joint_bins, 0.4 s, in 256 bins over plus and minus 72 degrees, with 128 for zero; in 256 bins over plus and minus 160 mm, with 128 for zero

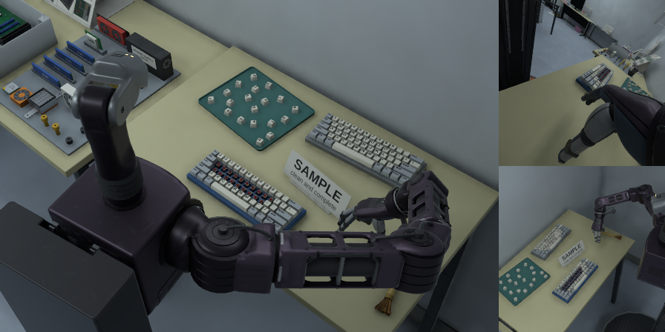R joints 79 61 -104 78 131 -70 -87, 426 -277 79, -19 0 -98, -5 100 1, 81, tips 13 -11 103, 20 89 104, 6 90 105, -9 33 56, -18 33 50. Torso joints 690. Base. Camera -360 -508 1260, 54 36 -76, 53 -85 -2

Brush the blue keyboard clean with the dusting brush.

127 138 129 116 137 121 101 255 128 128 128 128 128 128 128 128 128 128 128 128 128 128 128 128 128 128 128
